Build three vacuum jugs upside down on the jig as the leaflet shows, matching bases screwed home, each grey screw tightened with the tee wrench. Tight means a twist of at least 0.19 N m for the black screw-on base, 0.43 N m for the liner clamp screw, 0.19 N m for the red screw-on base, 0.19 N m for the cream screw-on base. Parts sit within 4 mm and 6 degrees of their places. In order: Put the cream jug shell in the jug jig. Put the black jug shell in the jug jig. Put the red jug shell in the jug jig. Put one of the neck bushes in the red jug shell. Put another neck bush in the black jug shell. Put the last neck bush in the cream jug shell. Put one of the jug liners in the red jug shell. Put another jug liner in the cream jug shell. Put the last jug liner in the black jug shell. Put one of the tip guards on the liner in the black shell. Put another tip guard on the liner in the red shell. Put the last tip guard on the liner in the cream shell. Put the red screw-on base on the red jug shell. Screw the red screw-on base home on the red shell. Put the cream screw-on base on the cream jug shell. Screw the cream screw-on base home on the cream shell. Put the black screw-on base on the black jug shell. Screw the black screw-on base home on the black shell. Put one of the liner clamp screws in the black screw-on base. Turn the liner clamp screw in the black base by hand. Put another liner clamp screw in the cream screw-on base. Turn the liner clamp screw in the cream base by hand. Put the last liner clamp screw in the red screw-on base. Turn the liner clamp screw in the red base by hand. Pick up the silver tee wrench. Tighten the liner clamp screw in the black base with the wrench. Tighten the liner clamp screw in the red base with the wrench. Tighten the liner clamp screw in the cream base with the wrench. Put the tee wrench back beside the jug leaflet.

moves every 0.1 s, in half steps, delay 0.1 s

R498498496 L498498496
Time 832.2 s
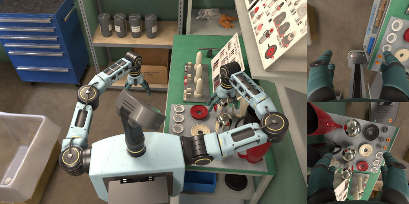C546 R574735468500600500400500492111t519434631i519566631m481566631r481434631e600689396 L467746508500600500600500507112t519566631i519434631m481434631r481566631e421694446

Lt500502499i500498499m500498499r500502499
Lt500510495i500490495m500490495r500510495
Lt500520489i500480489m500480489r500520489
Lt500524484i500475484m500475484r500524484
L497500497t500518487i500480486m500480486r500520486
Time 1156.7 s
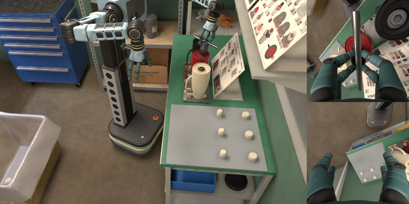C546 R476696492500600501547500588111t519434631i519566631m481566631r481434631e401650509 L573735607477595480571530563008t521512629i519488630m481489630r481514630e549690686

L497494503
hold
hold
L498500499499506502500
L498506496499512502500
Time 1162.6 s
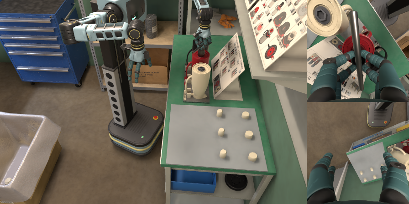C546 R476696492500600501547499588111t519434631i519566631m481566631r481434631e401650509 L568739602500600500436500577008t521512629i519488630m481489630r481515630e553680677

L497496503500492500500
L497496503500494500500
L497494503
L497480503e502488501
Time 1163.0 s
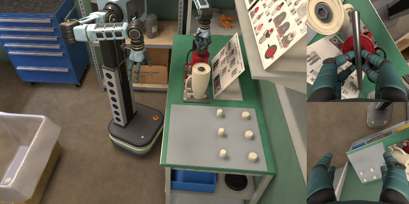C546 R476696492500600501547499588111t519434631i519566631m481566631r481434631e401650509 L568740602500600500432500574008t521512629i519488630m481489630r481514630e553680677

L499466502500498500500e503484497
L498454499499488502500e504476495
L498454493500472503500e502484491
L500462487499442504500e502488481
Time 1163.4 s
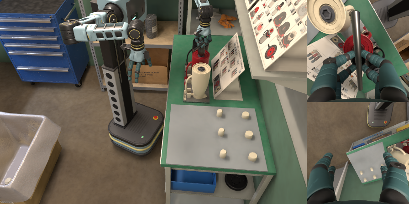C546 R476696492500600501547499588111t519434631i519566631m481566631r481434631e401651509 L568735602500600500430500571008t521512629i519488630m481489630r481514630e553678677

L498474483499412507500
L501482480501388508500
L499486476501378508500
L500488474501374508500
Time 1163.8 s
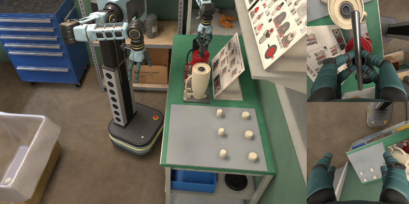C546 R476696492500600501547500588111t519434631i519566631m481566631r481434631e401650509 L568731598496600499405496530008t521512629i519488630m481489630r481514630e553677675

L500488474499374507500
L499488476498372509500
L499488476500372510500
L498490475501372511500
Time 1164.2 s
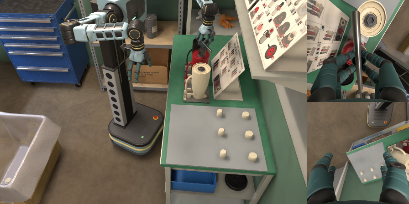C546 R476696492500600501547499588111t519434631i519566631m481566631r481434631e401651509 L568730594493600495408492461008t521512629i519488630m481489630r481514630e553678671

L499490476505374512500
L500490474509374515500
L500490474509374518500
L500492474509374518500
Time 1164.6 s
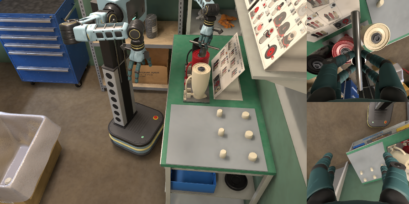C546 R476696492500600501547500588111t519434631i519566631m481566631r481434631e401651509 L568729589490599492457489411008t521512629i519488630m481489630r481514630e553678668

L499492476510374519500
L499494476510374519500
L499496476510374519500
L499498476509376518500
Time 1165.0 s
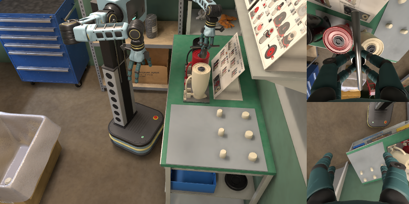C546 R476696492500600501547500588111t519434631i519566631m481566631r481434631e401651509 L568729584485598489526493404008t521512629i519488630m481489630r481514630e552679664

L498502475510376519500
L499504476513376521500
L499506476517376524500
L501508477518376525500
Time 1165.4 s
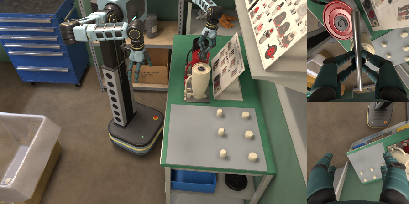C546 R476696492500600501547499588111t519434631i519566631m481566631r481434631e401651509 L568730580484597485582505443008t521512629i519488630m481489630r481514630e552680661

L499510479518376528500
L499512479518378528500
L499512479518378528500
L499512479517386527500
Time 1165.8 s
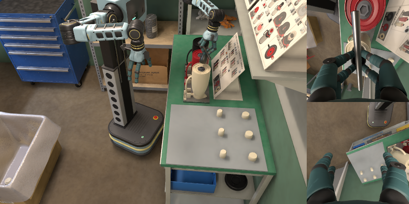C546 R476696492500600501547499588111t519434631i519566631m481566631r481434631e401651509 L569732575480596483597522509008t521512629i519488630m481489630r481514630e551681657

L498512480515396523500
L499510486512420517500
L498506490508444512500
L498500499504468508500
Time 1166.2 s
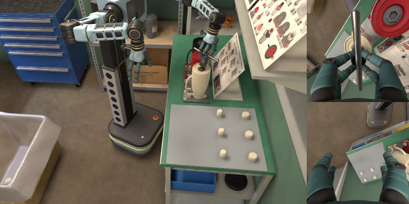C546 R476696492500600501547499588111t519434631i519566631m481566631r481434631e401651509 L569735571479595479574530560008t521512629i519488630m481489630r481514630e549683654

hold
hold
hold
hold
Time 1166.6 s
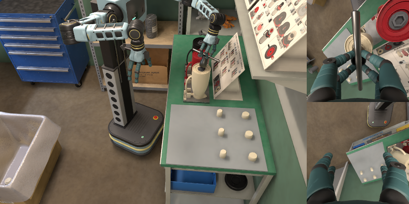C546 R476696492500600501547499588111t519434631i519566631m481566631r481434631e401651509 L569735571478595478567531567008t521512629i519488630m481489630r481514630e549683654

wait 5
L496502505
L495506503
L492508501
L491504498
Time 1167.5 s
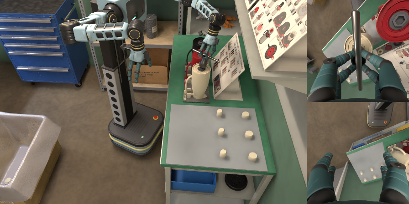C546 R476696492500600501547499588111t519434631i519566631m481566631r481434631e401651509 L568736571478595478567531567008t521512629i519488630m481489630r481514630e549684654

L490500497
L490498497501500498500
L487496494504500495500
L486494491508500491500
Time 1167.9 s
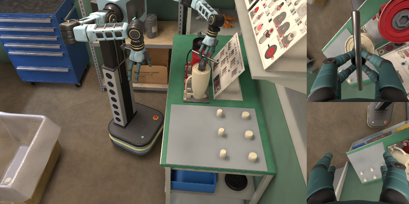C546 R476696492500600501547499588111t519434631i519566631m481566631r481434631e401651509 L567737570478595478567530567008t521512629i519488630m481489630r481514630e549684653

L483492489516500484500
L482492488519500480500
L483492489518496484500
L488496493515492489500
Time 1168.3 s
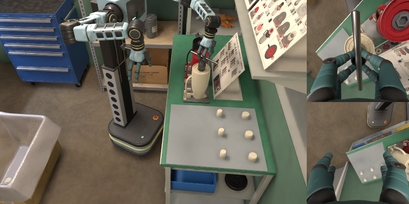C546 R476696492500600501547500588111t519434631i519566631m481566631r481434631e401651509 L565737568487598487569519569008t521512629i519488630m481489630r481514630e548682649

L491496495508502491500
L491496498505512491500
L491498498509510489500
L490500497513502487500
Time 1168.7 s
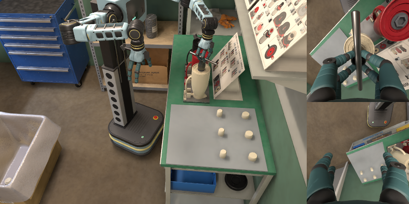C546 R476696492500600501547499588111t519434631i519566631m481566631r481434631e401650509 L564737567492599492571511569008t521512629i519488630m481489630r481514630e547680645

L491504498513496487500
L493508499510496488500
hold
hold
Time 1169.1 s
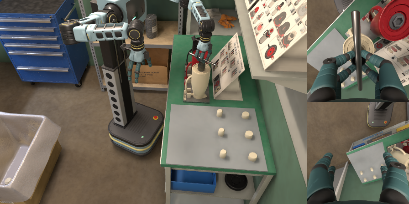C546 R476696492500600501547499588111t519434631i519566631m481566631r481434631e401651509 L563739566499600499571501570008t521512629i519488630m481489630r481514630e545680641

hold
L499496504500500500500
hold
hold
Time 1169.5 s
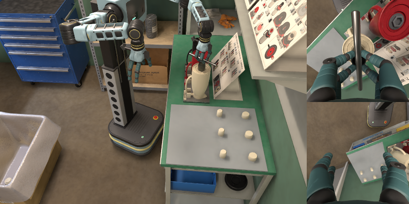C546 R476696492500600501547500588111t519434631i519566631m481566631r481434631e401650509 L563739566500600500571500570008t521512629i519488630m481489630r481514630e545680641

hold
L496496505500546500500
L496496505500590500500
L496496507500626500500
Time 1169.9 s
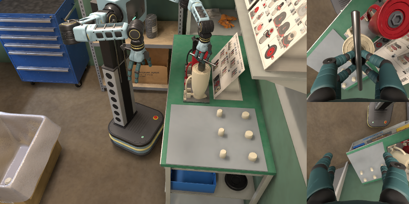C546 R476696492500600501547499588111t519434631i519566631m481566631r481434631e401650509 L563739566500600500578500562008t521512629i519488630m481489630r481514630e545680641

L496496507500640500500
L496496507500644500500
L496496507500646500500
L496496507500646500500
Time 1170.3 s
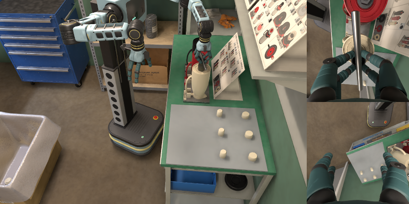C546 R476696492500600501547499588111t519434631i519566631m481566631r481434631e401650509 L563739566500600500600500490008t521512629i519488630m481489630r481514630e545679641

L499496507500646500500
L499496507500646500500
L499496507500646500500
L499496507500646500500
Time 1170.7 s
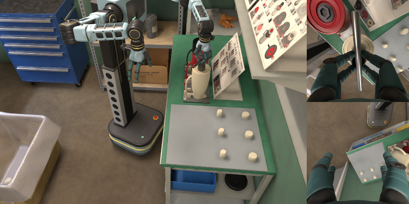C546 R476696492500600501547499588111t519434631i519566631m481566631r481434631e401650509 L563739567500600500561500421008t521512629i519488630m481489630r481514630e545678642

L501496506500648500500
L501496506500648500500
L501496506500646500500
L501496506500646500500
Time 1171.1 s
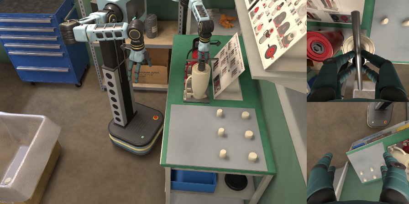C546 R476696492500600501547499588111t519434631i519566631m481566631r481434631e401650509 L563739567500600501484500401008t521512629i519488630m481489630r481514630e545678642

L500496503500646500500
L500496503500646500500
L500496503499646502500
L500496503499646502500
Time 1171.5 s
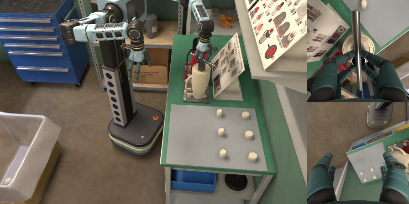C546 R476696492500600501547499588111t519434631i519566631m481566631r481434631e401650509 L564739567500600501417501444008t521512629i519488630m481489630r481514630e545677641

L500496503499646502500
L500496503500648500500
L499496502500642500500
L499496502500622500500
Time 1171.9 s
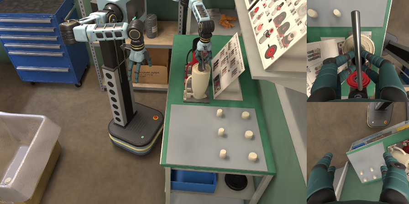C546 R476696492500600501547499588111t519434631i519566631m481566631r481434631e401650509 L564739566500600500402500522008t521512629i519488630m481489630r481514630e545677641

L497496503500592500500
L497496503500558500500
hold
hold
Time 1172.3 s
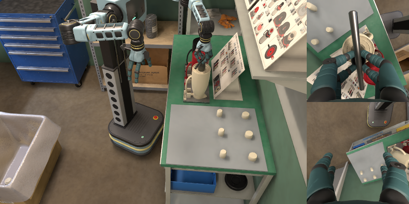C546 R476696492500600501547499588111t519434631i519566631m481566631r481434631e401650509 L564740566500600500424500565008t521512629i519487630m481490629r481515630e545676641

hold
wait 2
L499496504500498500500
L499496504500494500500
L499496504500492500500
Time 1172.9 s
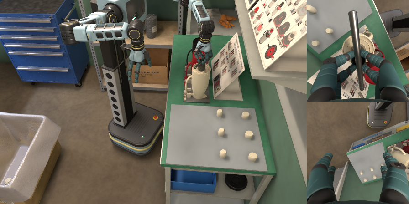C546 R476696492500600501547499588111t519434631i519566631m481566631r481434631e401650509 L564740566500600501425500566008t521512629i519488630m481490629r481515630e545676640

L499496504500492500500
L499496504500494500500
L499494504
L498480506
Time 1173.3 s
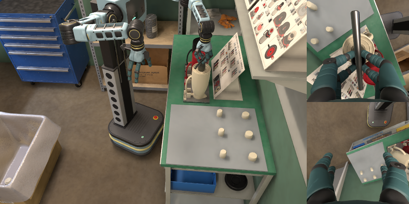C546 R476696492500600501547499588111t519434631i519566631m481566631r481434631e401650509 L564740566500600501422500562008t521512629i519488630m481489630r481514630e545676640

L499464507
L502448520498494499500
L508444540498488499500
L520448579500472500500
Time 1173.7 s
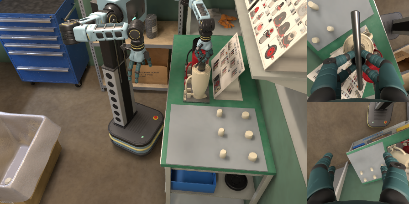C546 R476696492500600501547499588111t519434631i519566631m481566631r481434631e401650509 L564736567500600501421500561008t521512629i519488630m481489630r481514630e546675641

L534456616500454500500
L542472647499434502500
L547484663499420502500
L547494669502412501500
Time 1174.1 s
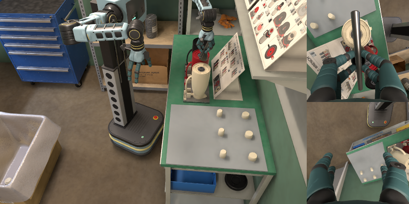C546 R476696492500600501547499588111t519434631i519566631m481566631r481434631e401650509 L569729581501600500410501543008t521512629i519488630m481489630r481514630e552671657

L546496670502410501500
L546498668502410501500
L546498668502408501500
L547498669502408501500
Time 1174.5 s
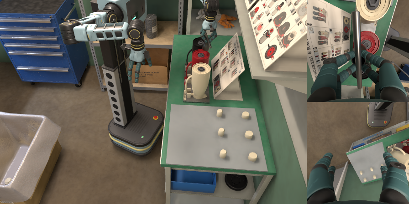C546 R476696492500600501547499588111t519434631i519566631m481566631r481434631e401651509 L577729608501600499400501496007t521512629i519488630m481491629r481514630e553672682

L549498670502408501500
L549500670502406501500
L546506668502406501500
L542532654502416501500
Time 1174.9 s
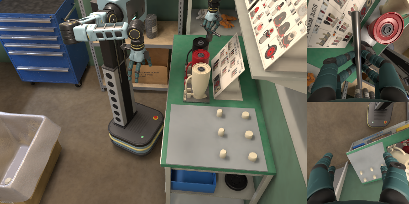C546 R476696492500600501547499588111t519434631i519566631m481566631r481434631e401651509 L585729634500600500415500447007t521512629i519488630m481490629r481514630e547672702

L537562637500428500500
L531598614501442498500e473514540
L526624597501450498500
L524640584501454498500i500531480m500529481r500467479
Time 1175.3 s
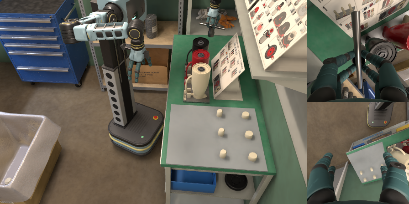C546 R476696493500600501547499588111t519434631i519566631m481566631r481434631e401650509 L592738657500600499445499417007t521512629i519488630m481490629r481514630e540673714

L520646579501458498500
L517650574501462498500
L514652568501464498500
L513650560501468498500
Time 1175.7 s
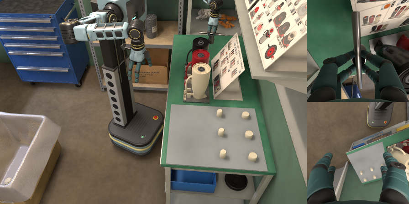C546 R476696493500600501547500588111t519434631i519566631m481566631r481434631e401650509 L596762670499600500467500406007t521512629i519488630m481490629r481514630e539678714

L511646553501472498500
L508626543501478498500
L506604531500484497500
L502580520
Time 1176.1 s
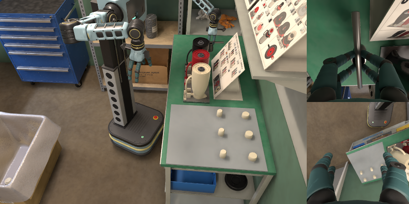C546 R476696493500600500547500588111t519434631i519566631m481566631r481434631e401650509 L598786679499600500483500402007t521512629i519488630m481490629r481514630e541688707

L500564510
L496546505
L497532500501500498500
hold
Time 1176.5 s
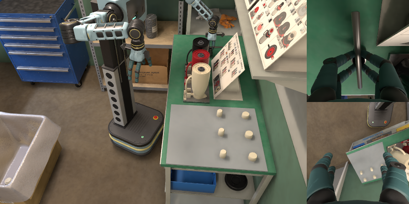C546 R476696493500600500547500588111t519434631i519566631m481566631r481434631e401650509 L599798682499600500487500401007t521512629i519488630m481490629r481514630e542696701

hold
hold
hold
hold
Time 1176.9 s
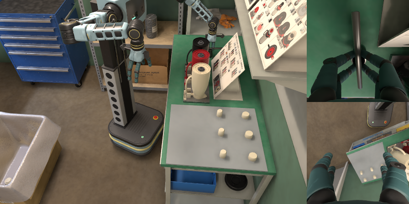C546 R476696492500600501547499588111t519434631i519566631m481566631r481434631e401650509 L599800681500600501487500401007t521512629i519488630m481490629r481514630e542697699

L499496502500500500500
hold
hold
hold
hold
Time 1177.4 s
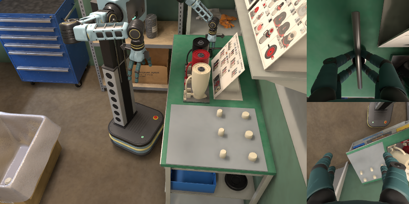C546 R476696493500600501547500588111t519434631i519566631m481566631r481434631e401650509 L599800681499600501487501401007t521512629i519488630m481490629r481514630e542697699

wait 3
L497502500t499486493i500523487m500521488r500475486
L497504500498498499500t500496498i500507497m500506497r500492497
L497504500498496499500t500501500i500499500m500499500r500501500
L497502500t499503500i500497500m500496500r500503500
L496488502t499505500i500493500m500492501r500504500
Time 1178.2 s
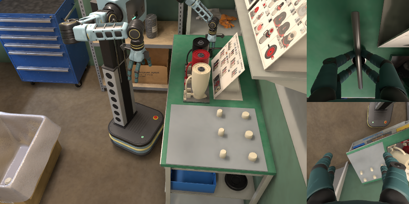C546 R476696492500600501547499588111t519434631i519566631m481566631r481434631e401650509 L599800681500600500488500401009t521513629i519488630m481490629r481516631e542697699

L495472503500502500500t499512501i500487501m500484502r500509500
L492448504500500500500t499513502i500487501m500484502r500509500
L489428501t498509502i500492501m500490502r500507500
L480410499t498502501m500496501r500502500
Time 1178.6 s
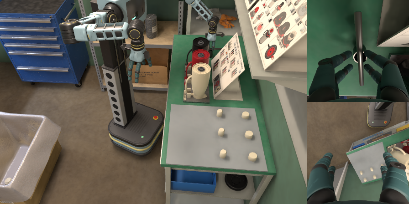C546 R476696492500600501547500588111t519434631i519566631m481566631r481434631e401650509 L599797681500600500488500401031t520524630i519477630m481478630r481524631e542694702

L470398499
L456382497r500499500
L443372497t500499500
L439374496
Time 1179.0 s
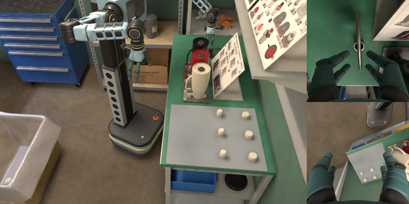C546 R476696493500600501547500588111t519434631i519566631m481566631r481434631e401650509 L595781681501600500489500401037t518527631i519474631m481474631r481527631e538685713

L440386497
L453412497
L467438499
L483466499
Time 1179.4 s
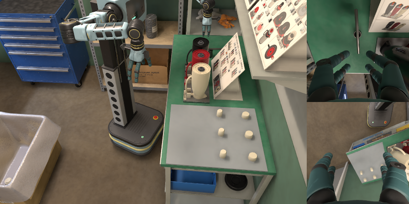C546 R476696493500600501547500588111t519434631i519566631m481566631r481434631e401650509 L586763680501600500489500401036t518526631i519474631m481474631r481526631e531676724

hold
hold
hold
hold
